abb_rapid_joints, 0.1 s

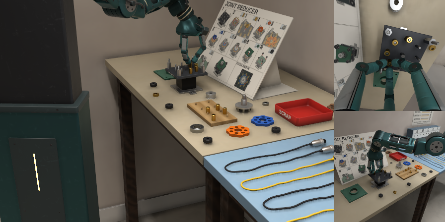R joints 29 46 47 -33 -69 -123, 560 -326 950, 1 0 -100, -16 99 0, 13, tips 0 -15 152, 13 7 153, -13 8 153. Torso joints 779. Base. Camera -1222 -441 1477, 92 11 -38, 10 -99 -3
MoveAbsJ [28.7,45.9,47.3,-32.8,-69.3,-122.5], vmax, fine, tool0;
g_MoveTo 13.5;
Set_thumb [0.0,-15.0,152.4];
Set_index [12.9,7.5,152.6];
Set_middle [-13.2,7.6,152.7];
Set_torso [779.0];
Set_base [0.0,0.0,0.0];

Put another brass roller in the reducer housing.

MoveAbsJ [28.9,45.2,51.5,-31.7,-71.7,-125.4], vmax, fine, tool0;
g_MoveTo 19.4;
Set_thumb [0.0,-17.3,152.3];
Set_index [14.9,8.7,152.6];
Set_middle [-15.2,8.8,152.7];
Set_base [0.3,0.0,0.0];
